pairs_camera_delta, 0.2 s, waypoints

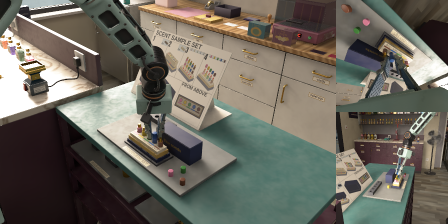R -41 61 990, -2 63 78, -100 3 -5, 17. Camera 645, 1 -87 -50

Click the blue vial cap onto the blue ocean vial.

position x=+0 y=+0 z=+1 rotation rx=-0.1 ry=+0.0 rz=+0.0 grip=+11
